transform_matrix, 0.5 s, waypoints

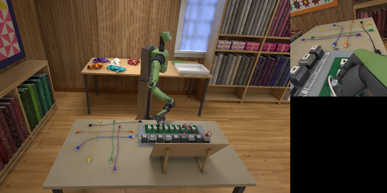R 370 -778 893, 36 -60 -71, -89 -45 -6, 2, tips 15 34 124, 17 57 125, 7 44 62, -10 43 56. Base. Camera 695 -1941 1801, -34 81 -47, 91 41 6
matrix: 0.287 -0.889 0.357 0.370 -0.655 -0.454 -0.605 -0.778 0.699 -0.060 -0.712 0.893; gripper: 0.002; thumb: 0.015 0.034 0.124; index: 0.017 0.057 0.125; middle: 0.007 0.044 0.062; ring: -0.010 0.043 0.056
base: 0.000 0.000 0.000

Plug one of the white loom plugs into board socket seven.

matrix: 0.310 -0.879 0.362 0.369 -0.648 -0.474 -0.596 -0.777 0.695 -0.050 -0.717 0.883; gripper: 0.000; thumb: 0.019 0.067 0.108; index: 0.022 0.025 0.108; middle: 0.007 0.044 0.063; ring: -0.010 0.042 0.056
base: 0.000 0.000 0.001
